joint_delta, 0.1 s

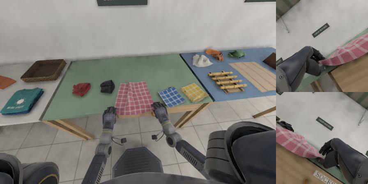R joints -51 -38 20 99 43 34 -26, 414 -158 810, 81 19 -56, 54 12 83, 14, tips 15 33 124, 21 61 125, 4 62 125, -13 65 121, -28 63 109. L joints -4 -32 -8 99 5 26 -9, 414 116 811, 82 -12 -56, -55 8 -83, 11, tips 16 -37 122, 21 -61 124, 5 -63 124, -13 -67 121, -28 -61 110. Torso joints 554. Base. Camera 105 -10 1408, 61 -7 -79, -12 -99 0

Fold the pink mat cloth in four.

R492502498488490529511505t500496501i500502500m500501500r500498500l500503500 L498501500490498526500499t500499500i500500500m500500500r500500500l500499500 B500500500
